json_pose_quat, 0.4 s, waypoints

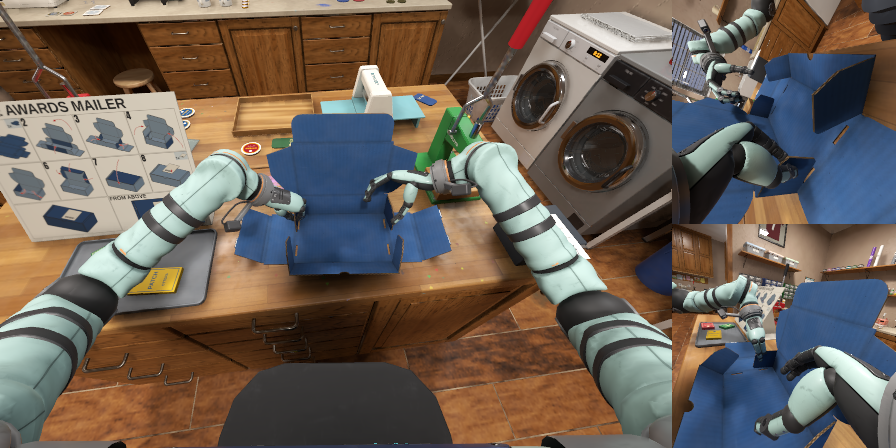R 454 -99 117, -36 53 -77, 70 70 16, 60, tips 12 3 104, 17 76 105, 3 76 105. L 484 93 48, 26 0 -97, -6 100 -2, 0, tips 13 -35 104, 14 -45 105, 6 -38 52. Base. Head -1 49. Camera 110 -1 531, 59 -1 -81, -1 -100 0
{"right": {"position": [0.454, -0.099, 0.117], "rotation": [0.276, -0.336, -0.879, -0.194], "gripper": 0.060, "thumb": [0.012, 0.003, 0.104], "index": [0.017, 0.076, 0.105], "middle": [0.003, 0.076, 0.105]}, "left": {"position": [0.484, 0.093, 0.048], "rotation": [0.130, -0.030, 0.991, -0.005], "gripper": 0.000, "thumb": [0.013, -0.035, 0.104], "index": [0.014, -0.045, 0.105], "middle": [0.006, -0.038, 0.052]}, "base": [0.000, 0.000, 0.000], "head": [-0.009, 0.859]}

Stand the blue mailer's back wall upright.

{"right": {"position": [0.456, -0.111, 0.124], "rotation": [0.386, -0.450, -0.757, -0.276], "thumb": [0.013, 0.003, 0.104], "middle": [0.004, 0.077, 0.105]}, "left": {"position": [0.484, 0.093, 0.046], "rotation": [0.128, -0.030, 0.991, -0.004], "thumb": [0.021, -0.051, 0.098], "index": [0.016, -0.031, 0.099], "middle": [0.005, -0.038, 0.052]}, "head": [-0.011, 0.858]}
